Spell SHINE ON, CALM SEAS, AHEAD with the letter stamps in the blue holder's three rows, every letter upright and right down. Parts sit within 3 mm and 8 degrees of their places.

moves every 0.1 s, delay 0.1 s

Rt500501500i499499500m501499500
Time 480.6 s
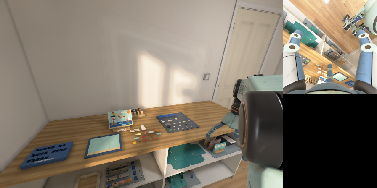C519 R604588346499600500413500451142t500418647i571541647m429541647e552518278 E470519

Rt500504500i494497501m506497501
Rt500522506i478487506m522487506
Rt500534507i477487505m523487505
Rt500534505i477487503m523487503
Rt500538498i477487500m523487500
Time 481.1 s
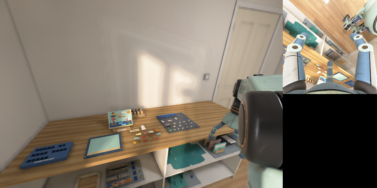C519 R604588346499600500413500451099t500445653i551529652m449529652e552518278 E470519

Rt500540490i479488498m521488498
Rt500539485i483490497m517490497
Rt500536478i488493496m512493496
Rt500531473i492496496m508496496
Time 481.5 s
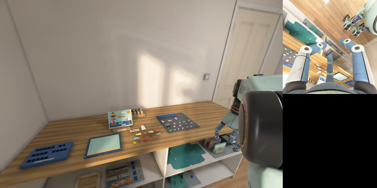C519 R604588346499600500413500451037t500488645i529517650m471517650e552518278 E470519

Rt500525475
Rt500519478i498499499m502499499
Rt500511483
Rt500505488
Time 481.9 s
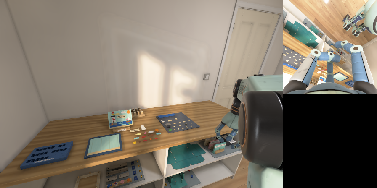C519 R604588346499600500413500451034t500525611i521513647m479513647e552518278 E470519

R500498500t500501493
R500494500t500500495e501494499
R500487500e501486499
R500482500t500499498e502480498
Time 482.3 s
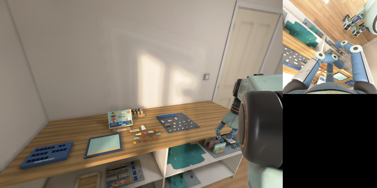C519 R604587346499600500413499451036t500528602i521513647m479513647e552518278 E470519

R500478500e502479498
R500473500e501480499
R500475501e501481499
R500480501e501481499
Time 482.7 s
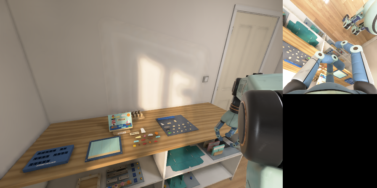C519 R603586347499600500413500451035t500527599i521513647m479513647e552518278 E470519

R500480500t500501501e501480499
R499481500e501480499
R499481500t500501502e501480499
R500480501e501479500
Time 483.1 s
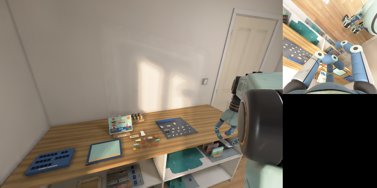C519 R603585347499600500413500451036t500528600i521513647m479513647e552517278 E470519

R500479501t500500502e501478500
R500480501t500500501e501477499
R500480500e501476499
R500479500501500500500e501476499
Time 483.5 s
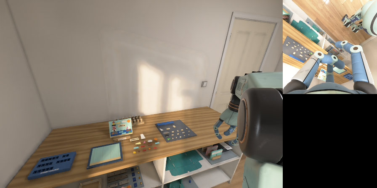C519 R603585348499600500413500451036t500528602i521513647m479513647e552517278 E470519

R500479500e501476499
R500481500500500500500e502477500
R500485500e502477500
R500491500499500500500e502480500
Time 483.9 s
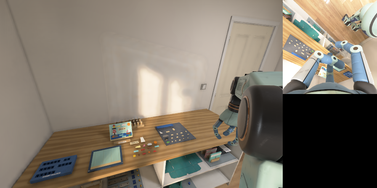C519 R602586348499600501413500451036t500528602i521513647m479513647e552516279 E470519

R500497499e502489501
hold
hold
hold
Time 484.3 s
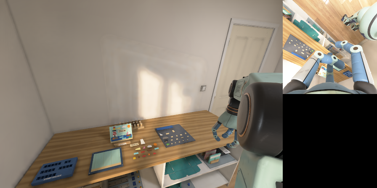C520 R602589348499600500413499451036t500528602i521513647m479513647e553516278 E470519

hold
hold
B502499503
B504498510
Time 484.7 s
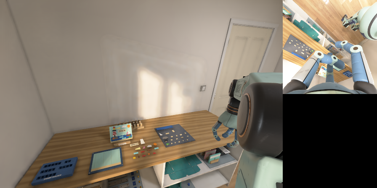C520 R602588348499600500413499451036t500528602i521513647m479513647e553516279 E470519

B507497518
B511496526
B515494534
B518493541
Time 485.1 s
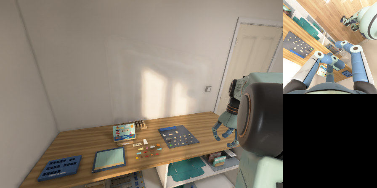C519 R602588349499600500413499451036t500528602i521513647m479513647e552516279 E470519

B520492547
B522491553
B525490559
R500500501 B527489564
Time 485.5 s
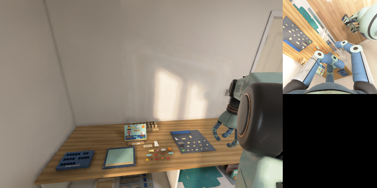C519 R602588349499600500413499451036t500528602i521513647m479513647e552516281 E470519

B529489569
B531488573
B533488576
B534488579
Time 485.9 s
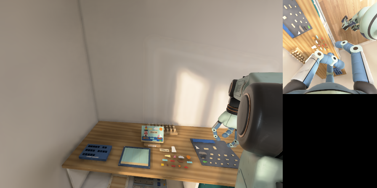C519 R602588349499600500413499451036t500529602i521513647m479513647e553516279 E470519

B535488582
B535487583
B535487582
B535487581
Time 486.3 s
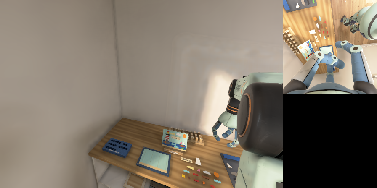C519 R602588349499600500413499451036t500528602i521513647m479513647e553516279 E470519

B535487581
B534488580
B533488577
B531488573
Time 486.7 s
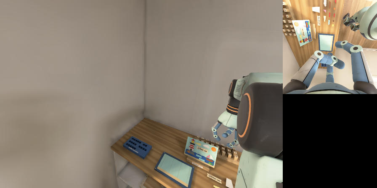C520 R602589348499600500413499451036t500528602i521513647m479513647e552516281 E470519

B529489569
B527490564
B525490558
B523491554
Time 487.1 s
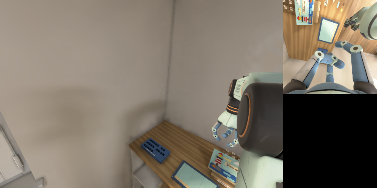C519 R602588348499600500413499451036t500528602i521513647m479513647e552516280 E470519

B520492547
B517493541
B514494534
B510496526
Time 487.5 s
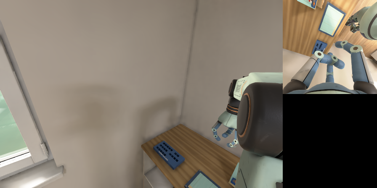C520 R602588348499600500413499451036t500528602i521513647m479513647e553516279 E470519

B507497518
B504498510
hold
hold
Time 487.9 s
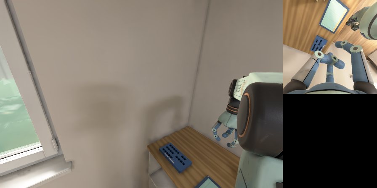C519 R602588348499600500413499451036t500529602i521513647m479513647e553516279 E470519

hold
hold
hold
hold
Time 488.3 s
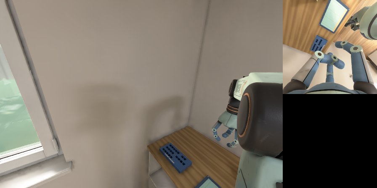C519 R602588349499600500413499451036t500528602i521513647m479513647e553516279 E470519

E486508
E459525
E424546
E395564
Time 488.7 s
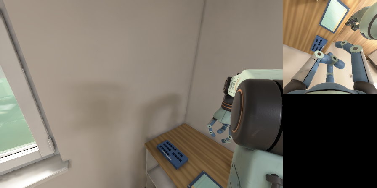C521 R595588354499600500416499446036t500529602i521513647m479513647e550515282 E467521

E380573
E382572
E402560
E435540
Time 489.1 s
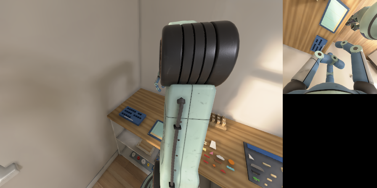C540 R519581386499600500455499411036t500528602i521513647m479513647e516509301 E436540

hold
hold
hold
hold
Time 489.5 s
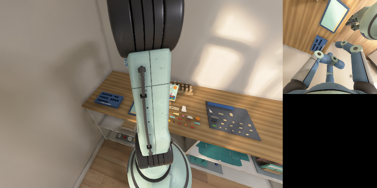C546 R493579388499600500470499405036t500528602i521513647m479513647e505507303 E427546

hold
hold
R505502500500503500500
R511505499499508499500
R521509498498515498500
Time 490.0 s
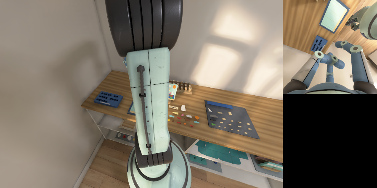C546 R494579388499600500469499405036t500529602i521513647m479513647e505507303 E427546

R530513497497521497500
R537517497497527495500
R542519497497532494500
R545520496497536493500
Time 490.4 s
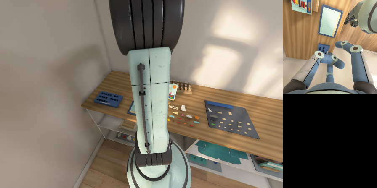C546 R506585387503600495441498419036t500528602i521513647m479513647e506507305 E427546

R547520496497540493500
R547520496498541492500
R546520496499541491500
R544520497500540490500
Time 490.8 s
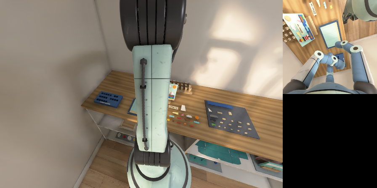C546 R529595385508599487404504472036t500529602i521513647m479513647e511509312 E427546

R544520497500540489500
R543519497500540488500
R543519497501540488500
R542519498502540488500
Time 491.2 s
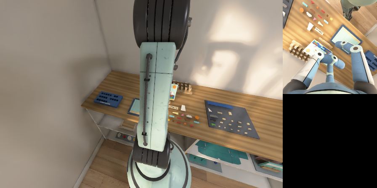C546 R546602383513597480405518525036t500528602i521513647m479513647e515511318 E427546

R542519499503539487500
R542520500504539486500
R540521505505539486500
R532522522508538484500
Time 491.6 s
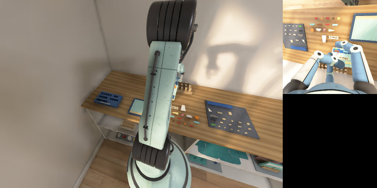C546 R565611383517595474441531574036t500528602i521513647m479513647e523515327 E427546

R522522540510535482500
R516522550513535481500
R514522553516534482500
R514522553519533483500
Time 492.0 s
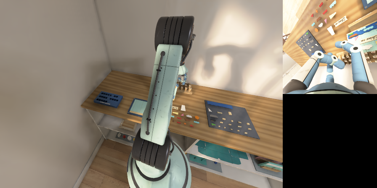C546 R577620397527593475498526596036t500528602i521513647m479513647e529525341 E427546

R514523554520533484500
R514523555522533485500
R514523557524532486500
R515523557526530487500
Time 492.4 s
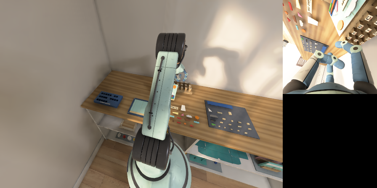C546 R585631423540590485554490583036t500528602i521513647m479513647e533544359 E427546

R515524557527529488500
R514524556527526491500
R514524553527523493500
R512522545523517494500
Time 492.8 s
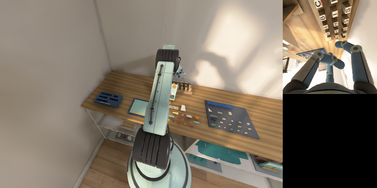C546 R591640445550587497577458548036t500529602i521513647m479513647e535561368 E427546

R509519535519512496500
R505515523513508497500
R501511512507504498500
R499506505
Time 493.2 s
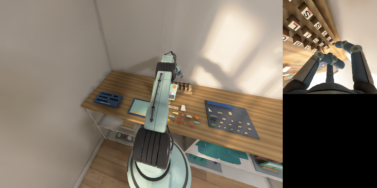C546 R596650461556582509581443516036t500528602i521513647m479513647e537581374 E427546

R499501502501500500500
hold
hold
R500505501
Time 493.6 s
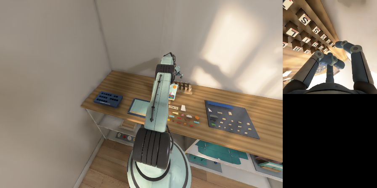C546 R596650462556582510581443515036t500529602i521513647m479513647e537581374 E427546

R500511501501500500500
R500519500
R499526499
R499527500
